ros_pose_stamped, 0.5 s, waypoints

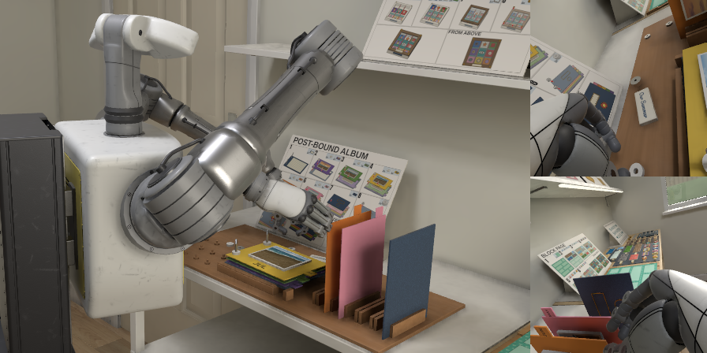R 483 68 225, 74 20 -65, 29 -95 5, 13, tips 16 36 134, 25 65 135, 6 65 135, -11 66 132. L 609 437 58, 0 0 -100, -82 57 0, 11, tips 16 -31 123, 18 -70 124, 7 -48 78, -11 -44 71. Base. Camera -233 -1168 697, 41 87 -26, 91 -42 3
right_pose: {position: {x: 0.4830, y: 0.0682, z: 0.2247}, orientation: {x: -0.895, y: -0.145, z: -0.419, w: 0.042}}
right_gripper: {position: 0.0125}
right_thumb: {thumb_x: 0.0162, thumb_y: 0.0362, thumb_z: 0.1342}
right_index: {index_x: 0.0252, index_y: 0.0652, index_z: 0.1353}
right_middle: {middle_x: 0.0060, middle_y: 0.0648, middle_z: 0.1348}
right_ring: {ring_x: -0.0109, ring_y: 0.0658, ring_z: 0.1315}
left_pose: {position: {x: 0.6090, y: 0.4365, z: 0.0575}, orientation: {x: 0.466, y: -0.885, z: 0.001, w: 0.001}}
left_gripper: {position: 0.0111}
left_thumb: {thumb_x: 0.0165, thumb_y: -0.0314, thumb_z: 0.1226}
left_index: {index_x: 0.0178, index_y: -0.0699, index_z: 0.1242}
left_middle: {middle_x: 0.0071, middle_y: -0.0476, middle_z: 0.0776}
left_ring: {ring_x: -0.0110, ring_y: -0.0436, ring_z: 0.0708}
base: {forward: 0.0000, left: 0.0000, turn_left: 0.000}

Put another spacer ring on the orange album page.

right_pose: {position: {x: 0.4959, y: 0.0711, z: 0.2129}, orientation: {x: -0.895, y: -0.145, z: -0.419, w: 0.042}}
right_gripper: {position: 0.0127}
right_thumb: {thumb_x: 0.0161, thumb_y: 0.0362, thumb_z: 0.1343}
right_middle: {middle_x: 0.0060, middle_y: 0.0643, middle_z: 0.1355}
left_pose: {position: {x: 0.6088, y: 0.4359, z: 0.0378}, orientation: {x: 0.466, y: -0.885, z: 0.001, w: 0.000}}
left_gripper: {position: 0.0115}
left_thumb: {thumb_x: 0.0163, thumb_y: -0.0317, thumb_z: 0.1226}
left_index: {index_x: 0.0177, index_y: -0.0698, index_z: 0.1241}
left_middle: {middle_x: 0.0071, middle_y: -0.0474, middle_z: 0.0796}
left_ring: {ring_x: -0.0110, ring_y: -0.0436, ring_z: 0.0707}
base: {forward: -0.0001, left: 0.0000, turn_left: 0.000}
